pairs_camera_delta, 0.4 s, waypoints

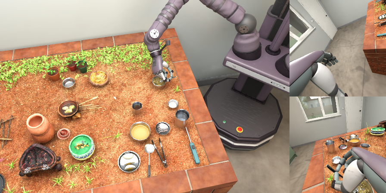R 151 -99 1402, 66 62 42, -37 76 -54, 0, tips 17 31 122, 17 48 124, 7 38 65, -9 36 57, -23 36 52. L 714 172 983, 1 59 81, 55 -67 49, 114, tips 15 24 137, 21 -109 141, 4 -109 141, -13 -110 136, -28 -111 118. Camera 1905, 0 -59 -81

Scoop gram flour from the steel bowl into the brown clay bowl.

R: position x=+0 y=+11 z=+15 rotation rx=+1.0 ry=-1.9 rz=+1.4 grip=+1 thumb thumb_x=+0 thumb_y=+10 thumb_z=-4 index index_x=+2 index_y=-10 index_z=-6 middle middle_x=+0 middle_y=+0 middle_z=+0 ring ring_x=+0 ring_y=+0 ring_z=+0 little little_x=+0 little_y=+0 little_z=+0 | L: position x=+0 y=+0 z=+0 rotation rx=+0.1 ry=+0.0 rz=+0.0
